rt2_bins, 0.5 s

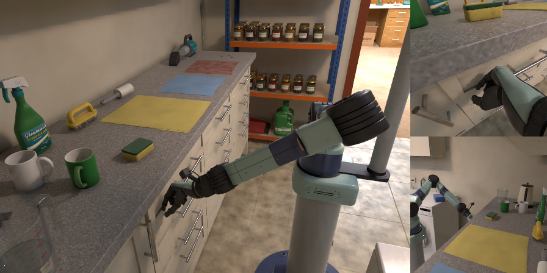R 484 368 15, 46 46 -76, 71 -71 0, 6, tips 15 32 124, 15 63 126, 6 43 75, -10 41 66, -21 39 60. Camera 114 999 673, 30 -83 -48, -95 -32 -4

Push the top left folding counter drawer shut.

0 135 128 128 128 128 128 241 128 128 128 129 123 127 128 128 128 128 128 128 128 128 128
